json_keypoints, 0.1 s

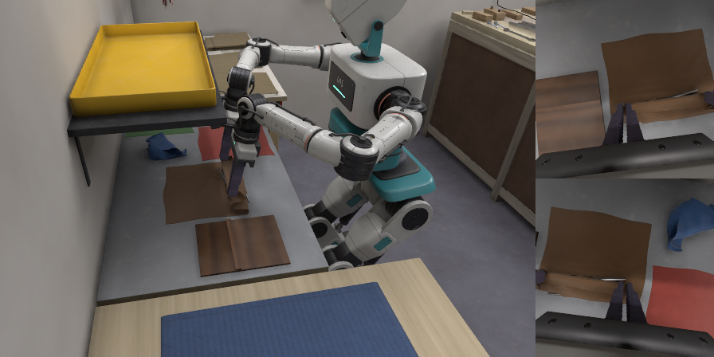R 526 18 59, 22 0 -97, -2 -100 0, 8. L 529 211 59, 23 0 -97, -2 -100 0, 7. Base. Camera 657 1172 756, -19 -80 -56, -97 22 1
{"right": {"points": [499.2, 18.1, 176.3, 526.3, 31.5, 59.3, 525.8, 3.7, 59.3]}, "left": {"points": [501.6, 211.6, 175.6, 528.5, 197.5, 58.7, 529.1, 224.8, 58.7]}, "base": [0.0, 0.0, 0.000]}

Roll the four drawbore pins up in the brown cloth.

{"right": {"points": [485.3, 19.3, 183.3, 512.2, 31.9, 66.3, 511.7, 5.7, 66.3]}, "left": {"points": [487.6, 211.8, 183.7, 514.3, 198.3, 66.7, 514.8, 224.4, 66.7]}}
